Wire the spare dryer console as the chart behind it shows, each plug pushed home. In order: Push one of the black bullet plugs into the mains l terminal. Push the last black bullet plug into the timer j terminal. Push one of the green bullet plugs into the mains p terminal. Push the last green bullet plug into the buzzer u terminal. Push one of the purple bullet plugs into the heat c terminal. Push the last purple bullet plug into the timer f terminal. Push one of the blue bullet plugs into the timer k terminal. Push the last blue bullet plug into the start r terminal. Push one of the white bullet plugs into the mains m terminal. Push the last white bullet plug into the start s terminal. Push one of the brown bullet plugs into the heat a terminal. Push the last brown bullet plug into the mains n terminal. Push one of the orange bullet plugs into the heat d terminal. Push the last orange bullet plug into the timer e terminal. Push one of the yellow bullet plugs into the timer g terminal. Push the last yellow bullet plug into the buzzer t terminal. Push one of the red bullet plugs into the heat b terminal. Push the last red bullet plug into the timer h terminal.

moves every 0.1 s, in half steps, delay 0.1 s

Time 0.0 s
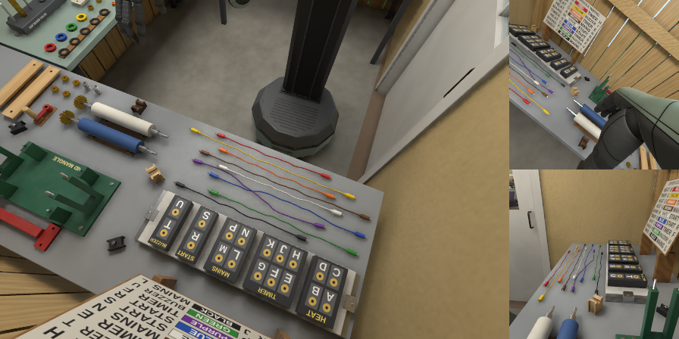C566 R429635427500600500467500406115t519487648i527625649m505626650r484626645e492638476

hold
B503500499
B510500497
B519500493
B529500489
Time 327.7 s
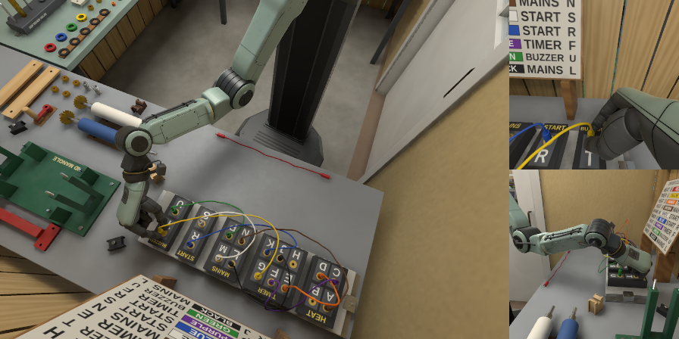C566 R438690286543584466438500422000t520542649i522569651m508554576r486551567e491662389

R500510500t505542480i508459477m500500501
R500516500i509459477
R502520501t505542480m500500499r500500499
R502524501
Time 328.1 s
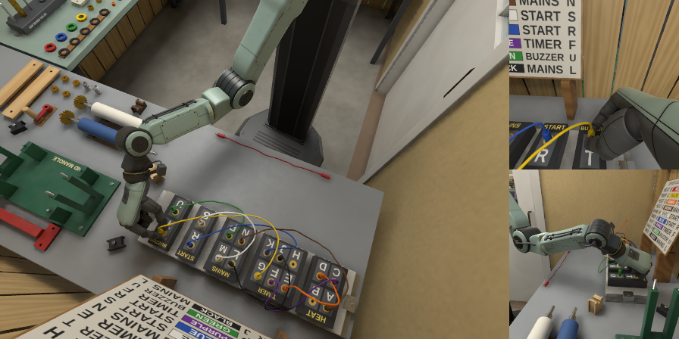C566 R438690286543584466438500421000t519542649i522568650m508554577r486551568e491662389

R502530501
R502532501
R503530499
hold
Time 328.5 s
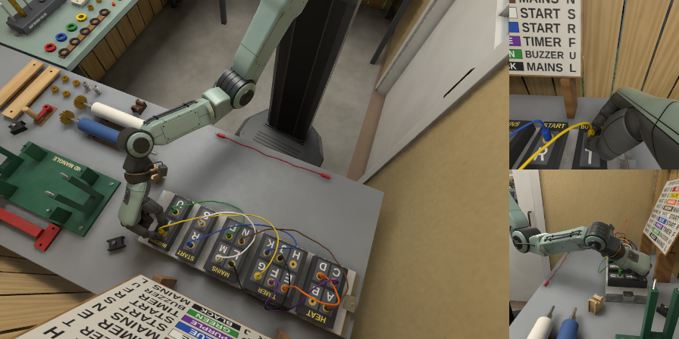C566 R438692286542584465438499422000t520542649i522568650m508554576r486551567e491662390

hold
R502524501t502522492i504478491
R502520501503500499500t499500500i500499500
R500512500500500500500t500499500i499500500
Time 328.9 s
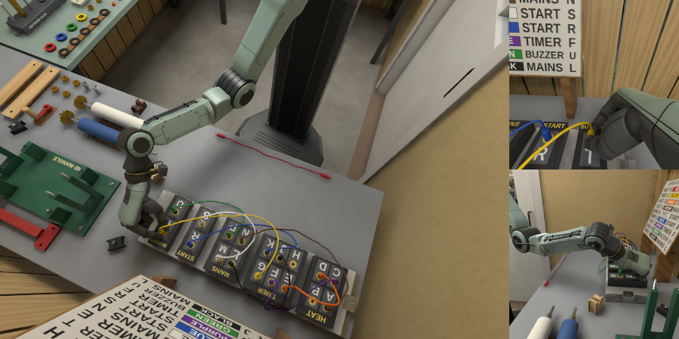C566 R438692286543584465438499422000t520542649i523568651m508554576r486551567e491662390

R502504501i499501500
R499492502t500500499
R496480505t499499499i500500499
R486462511499500502500t499496500i499504499m500500501r500500501
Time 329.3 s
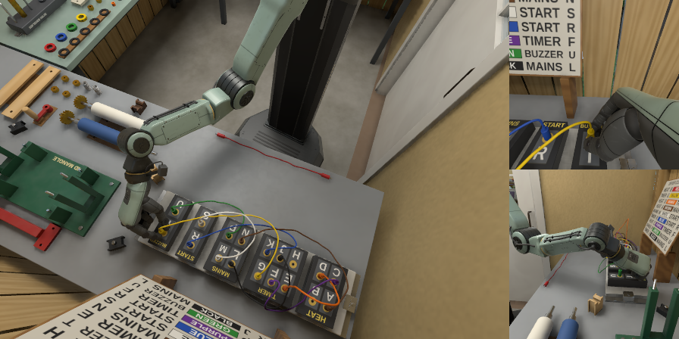C566 R438691286543584465438499422003t520540649i522571651m508554576r486551567e491662390

R480448515497498501500t500492500i499508498m500500502r500498506
R479436517496494505500t500495500i499508499m500499508r500499506
R483430514492490507500i499504500m500499505r500499506
R491430509488484512500m500499509r500499506
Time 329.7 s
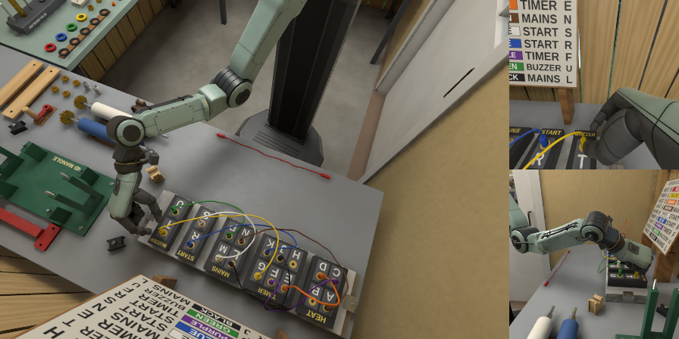C566 R434679289541584464440495420013t519534648i521578649m508553581r486550573e487660390

R498434505484478515500r500499506
R503438503484476517500m499500506r500499505
R509444504481474518500
R520452509480474520500
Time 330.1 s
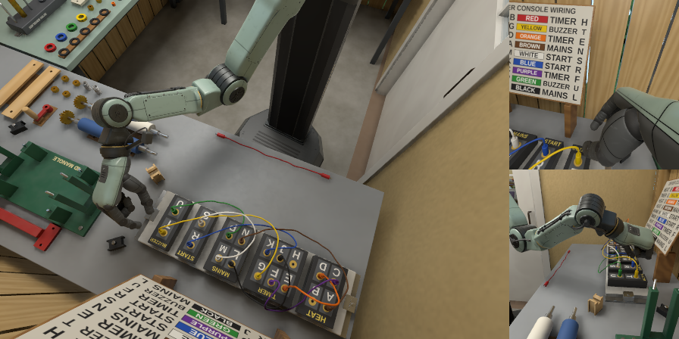C566 R434664290537584461456478413012t520534648i520578650m508552588r486549579e484658391

R531462514481474518500m500500501
R548474520481474518500
R562486523481474518500
R573496528481474518500
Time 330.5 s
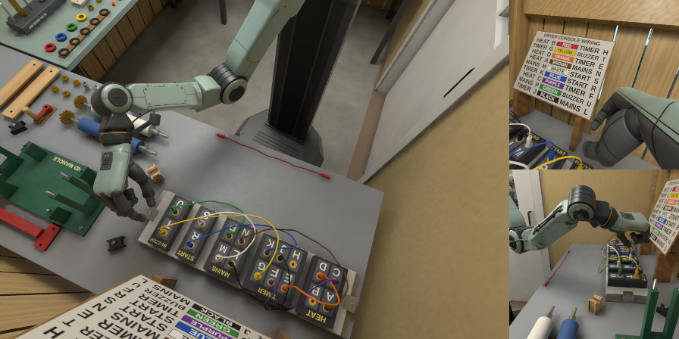C566 R442657294532583455478460411012t520534648i520578650m508552589r486549580e487663395

R578500531481474518500
R582502533482474516500
R584502533482474516500
R582504533481474518500
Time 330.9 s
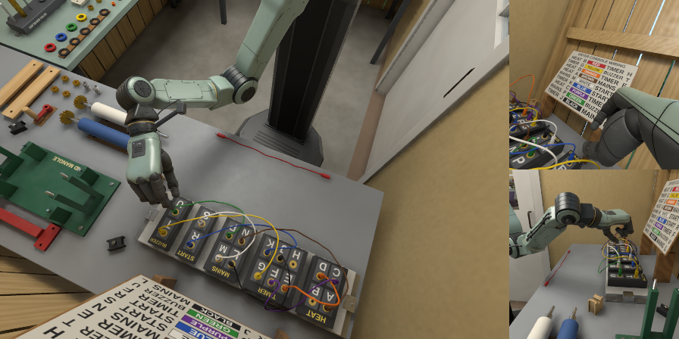C566 R459656301529581449502446416012t520534648i520578650m508552589r486549580e497671402

R582504533481472518500
R584504533482472516500
R582502533482474516500
R582502533483474519500
